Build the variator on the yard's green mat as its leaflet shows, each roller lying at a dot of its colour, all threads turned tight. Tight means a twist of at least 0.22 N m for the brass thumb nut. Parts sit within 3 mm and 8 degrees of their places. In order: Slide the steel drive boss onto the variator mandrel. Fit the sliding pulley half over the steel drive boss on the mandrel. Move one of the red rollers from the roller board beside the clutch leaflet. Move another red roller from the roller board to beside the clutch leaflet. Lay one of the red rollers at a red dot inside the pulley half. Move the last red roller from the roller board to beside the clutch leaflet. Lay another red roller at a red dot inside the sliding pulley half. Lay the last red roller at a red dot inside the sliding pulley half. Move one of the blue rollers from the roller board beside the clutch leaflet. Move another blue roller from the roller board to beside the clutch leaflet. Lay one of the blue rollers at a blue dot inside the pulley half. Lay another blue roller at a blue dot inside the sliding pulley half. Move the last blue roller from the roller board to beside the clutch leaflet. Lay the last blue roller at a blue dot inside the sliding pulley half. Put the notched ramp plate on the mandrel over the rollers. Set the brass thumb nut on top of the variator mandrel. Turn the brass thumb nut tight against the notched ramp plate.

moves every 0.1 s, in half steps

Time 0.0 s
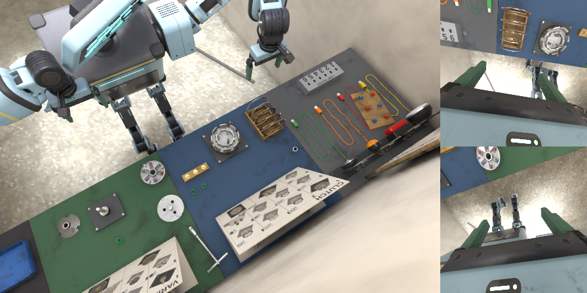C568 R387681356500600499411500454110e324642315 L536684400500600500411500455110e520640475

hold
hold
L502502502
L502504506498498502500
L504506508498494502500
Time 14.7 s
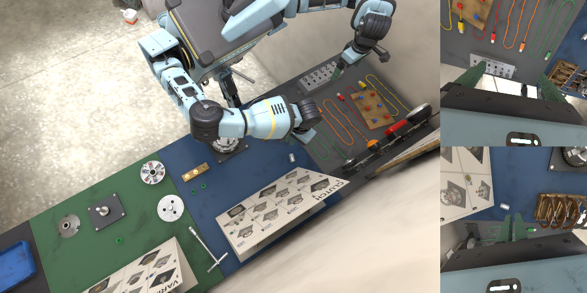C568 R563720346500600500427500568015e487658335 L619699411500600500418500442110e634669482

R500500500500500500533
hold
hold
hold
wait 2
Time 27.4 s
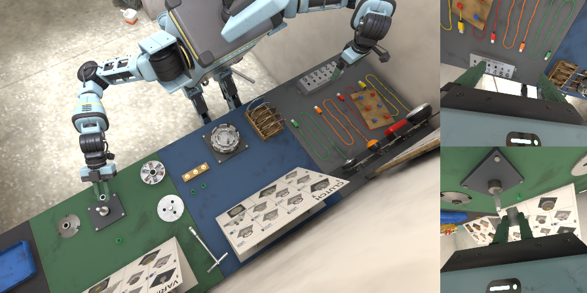C568 R389732293509558419599501511021e369706413 L619699411500600500418500442110e634670482

R488500488
R476500474
R470498468
R470498466e498498474
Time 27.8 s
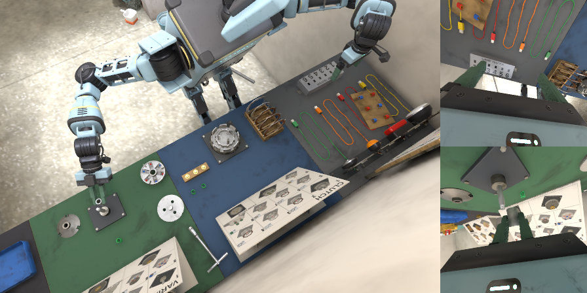C568 R385732289509558419599500512021e368704409 L619699411500600500418500442110e634670482

R476502472
R482508480
R490512490
R498516498
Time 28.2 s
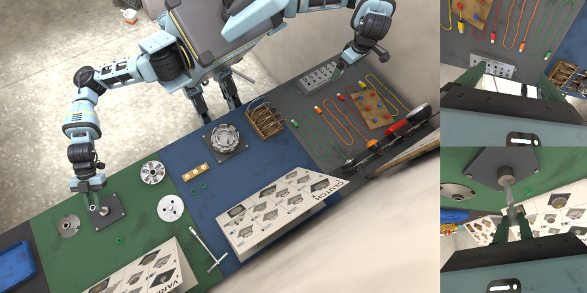C568 R381734284509558419599500511021e368704405 L619699411500600500418500442110e634669482

R500520500
R498524500
R500530500
R500534500
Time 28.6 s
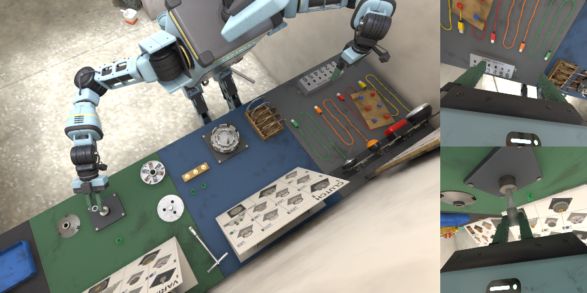C568 R381739284509558419599500511021e368705405 L619699411500600500418500442110e634669482

R500536500
R500534500e506518500
R500532500
R500526500500500500519
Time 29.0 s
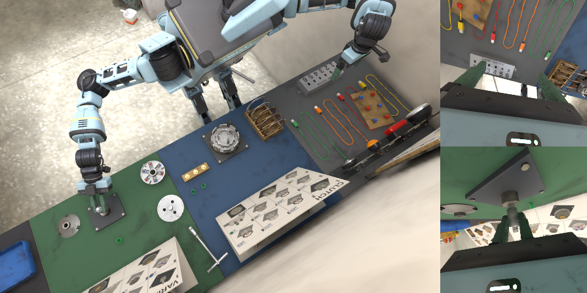C568 R381747284509557419599500511021e369708405 L619699411500600500418500442110e634670482

R500514500
R500504500
hold
hold
hold
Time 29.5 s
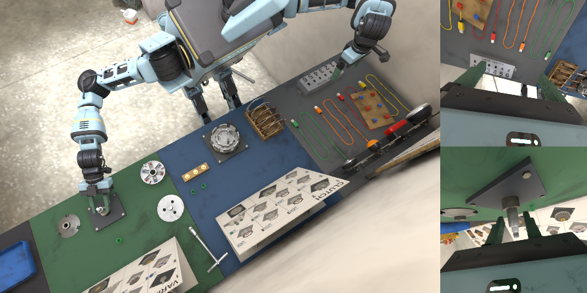C568 R381749284509557419599500511040e370709405 L619699411500600500418500442110e634670482

R500476506 L508508502498486500496
R500450510 L520514506496470500489
R500426516e492476518 L532522512496454500500
R502410520e494480520 L538528512494442500493
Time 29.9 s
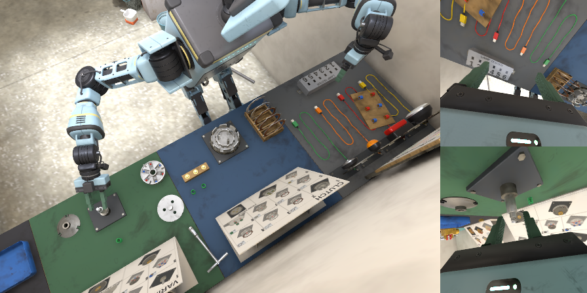C568 R381739286509557419599500511040e368705407 L623702413500600498432499426099e634671485

R512408526 L540530512492436500500
R526416532502498502506 L542530512492434500493
R544446538508488516500 L542532512492436502500
R556474542514476530508e492464508 L542532512492436502493
